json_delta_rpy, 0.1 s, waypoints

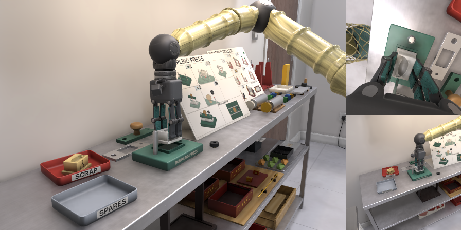R 667 -97 83, -6 8 -99, 93 -37 -9, 39. Camera 420 768 373, 25 -93 -26, -97 -26 -1

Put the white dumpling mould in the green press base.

{"arm": {"position": {"x": 0.7, "y": 1.2, "z": -2.3}, "rotation": {"roll": 0.0, "pitch": -0.1, "yaw": 0.0}, "grip": 0.26}}
